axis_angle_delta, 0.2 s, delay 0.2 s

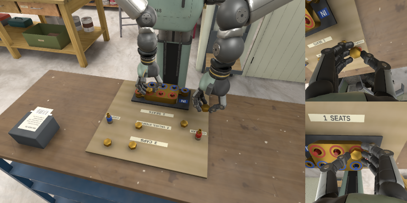R 420 -31 77, 0 0 -100, 10 -100 0, 26, tips 0 -23 145, 23 21 146, 0 21 147, -23 19 146. L 544 215 145, -1 -5 -100, 40 91 -5, 23, tips 0 19 144, 23 -15 145, 0 -22 147, -23 -15 145. Base. Camera 1013 140 618, -68 -18 -71, -24 97 -2

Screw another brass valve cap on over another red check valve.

right position: 0.0 0.1 0.0; rotation: 0.00 0.00 -1.00 45.4; gripper: 1.1; thumb: 0.0 0.5 -0.1; index: 0.0 -0.2 0.0; middle: 0.0 -0.5 -0.1; ring: 0.0 -0.3 0.0
left position: -6.3 -0.2 0.3; rotation: -0.01 0.01 1.00 44.1; gripper: 0.8; thumb: 0.0 -0.6 -0.2; index: 0.0 -0.1 0.0; middle: 0.0 0.7 -0.2; ring: 0.0 -0.1 0.0
base: 0.0 0.0 0.0
